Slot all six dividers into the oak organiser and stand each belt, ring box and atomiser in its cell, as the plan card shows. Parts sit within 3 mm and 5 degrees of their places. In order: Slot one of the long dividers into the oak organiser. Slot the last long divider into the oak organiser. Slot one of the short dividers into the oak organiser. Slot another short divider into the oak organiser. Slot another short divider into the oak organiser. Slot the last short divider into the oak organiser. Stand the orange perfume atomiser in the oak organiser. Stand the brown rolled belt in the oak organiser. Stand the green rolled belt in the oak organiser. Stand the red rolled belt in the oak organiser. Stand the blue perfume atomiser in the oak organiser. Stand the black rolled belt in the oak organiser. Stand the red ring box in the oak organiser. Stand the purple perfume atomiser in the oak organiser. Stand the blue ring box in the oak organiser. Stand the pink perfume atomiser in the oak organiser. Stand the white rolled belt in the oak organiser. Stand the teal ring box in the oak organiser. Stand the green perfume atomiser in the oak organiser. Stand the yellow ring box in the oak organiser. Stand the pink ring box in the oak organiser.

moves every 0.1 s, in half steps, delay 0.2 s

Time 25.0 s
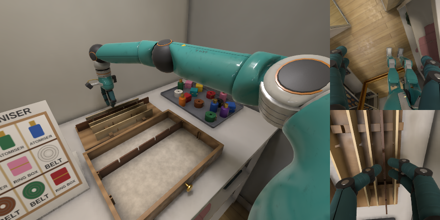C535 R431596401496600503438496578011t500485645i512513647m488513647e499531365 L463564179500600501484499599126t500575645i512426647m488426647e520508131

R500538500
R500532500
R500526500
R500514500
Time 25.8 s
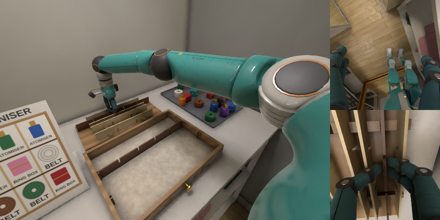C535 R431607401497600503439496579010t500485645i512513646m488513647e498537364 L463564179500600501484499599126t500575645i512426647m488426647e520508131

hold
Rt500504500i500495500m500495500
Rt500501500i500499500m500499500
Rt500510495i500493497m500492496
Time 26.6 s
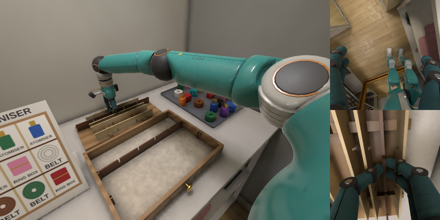C535 R431607401497600503439496579000t500490645i512507646m488507647e498537364 L463564179500600501484499599126t500575645i512426647m488426647e520508131

Rt500523487
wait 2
R500478500
R502454496
R512436484
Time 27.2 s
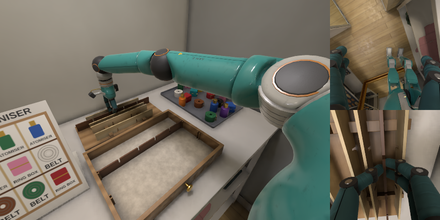C535 R431607401497600503439496579000t500491645i512507646m488507646e498537364 L463564179500600501484499599126t500575645i512426647m488426647e520508131

R526434469e559438547
R540446455e570436547
R548462440
R557470429499498499500
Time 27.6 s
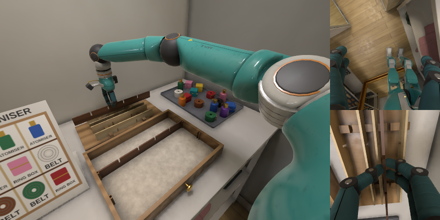C535 R433595398497600504439495579000t500491645i512507646m488506646e506528370 L463564179500600501484499599126t500575645i512426647m488426647e520508131

R563472421
R564474418
R565478417497498500500
R567486416
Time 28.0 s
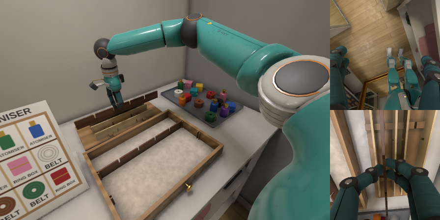C535 R445587384497600505438494578000t500491645i512507646m488506646e521516378 L463564179500600501484499599126t500575645i512426647m488426647e520508131

R567490416499498499500
R565498417
R565506417
R567514416499498499500
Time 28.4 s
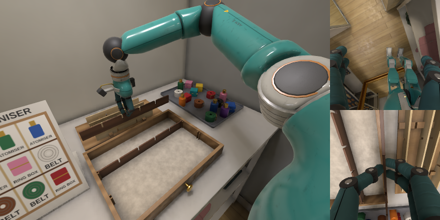C535 R461583364496600505437494577000t500491645i512507646m488506646e533508380 L463564179500600501484499599126t500575645i512426647m488426647e520508131

R565518417
R562522420
R564524418
R562524422500498500500
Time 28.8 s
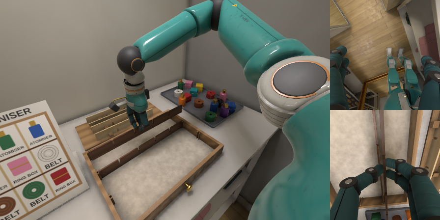C535 R475587347496600505436494577000t500491645i512507646m488506646e538504380 L463564179500600501484499599126t500575645i512426647m488426647e520508131

R559522428
R545518443
R530516462
R515512481
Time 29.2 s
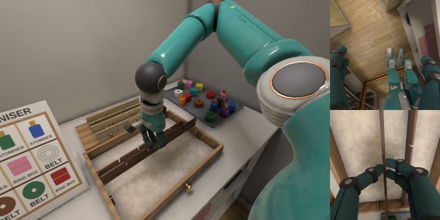C535 R488592331496600506436493576000t500491645i512507646m488506646e537505380 L463564179500600501484499599126t500575645i512426647m488426647e520508131

hold
hold
hold
R499502501499500499500
R499506501497498497500
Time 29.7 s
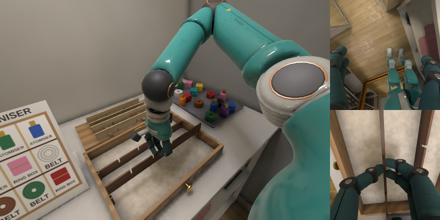C535 R491593327496600506436493576000t500491645i512507646m488506646e535507380 L463564179500600501484499599126t500575645i512426647m488426647e520508131

R499510501
R500512500
R500512500
R500510500
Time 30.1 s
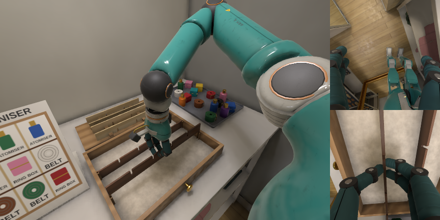C535 R491595328497600504435495576000t500491645i512507646m488506646e534507381 L463564179500600501484499599126t500575645i512426647m488426647e520508131

R500510500
R500510500
R500512500
R500512500
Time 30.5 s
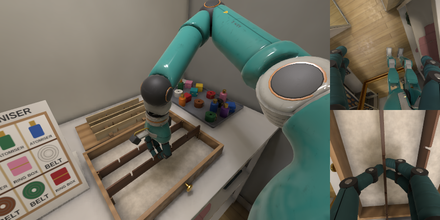C535 R491597328497600504435495576000t500491645i512507646m488506646e533509381 L463564179500600501484499599126t500575645i512426647m488426647e520508131

R500510500
R500510500
R500510500
R500510500
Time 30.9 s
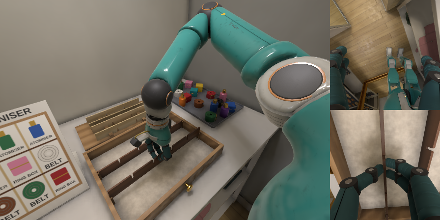C535 R491599328497600504435495576000t500491645i512507646m488506646e532510381 L463564179500600501484499599126t500575645i512426647m488426647e520508131

R500510500
R500512500501500499500
R500512500
R500510500
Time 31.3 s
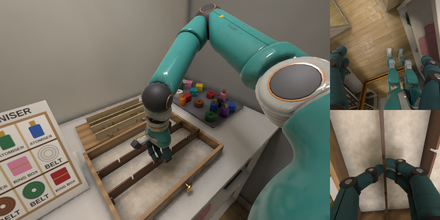C535 R491602328497600504435495576000t500491645i512507646m488506646e531511381 L463564179500600501484499599126t500575645i512426647m488426647e520508131

R500510500
R501510499
R500510500
R500510500
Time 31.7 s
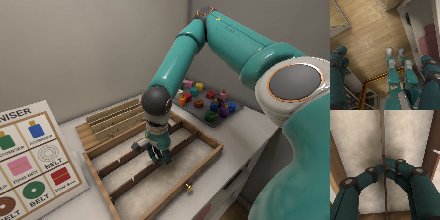C535 R491604328498600505435495576000t500491645i512507646m488506646e530513381 L463564179500600501484499599126t500575645i512426647m488426647e520508131

R500508500
hold
hold
Rt500522489i500483492
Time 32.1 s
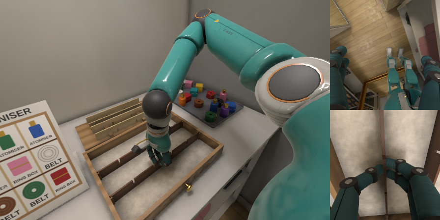C535 R491606328498600505435495576000t500491645i512507646m488506646e529514381 L463564179500600501484499599126t500575645i512426647m488426647e520508131

Rt500511495i500492496m500491496
Rt500499500i500500501m500500501
Rt500498500i500502500m500502500
Rt500498500i500503500m500503500
R500502500t500497499i500504499m500504499
hold
Rt500498500i500503500m500504500
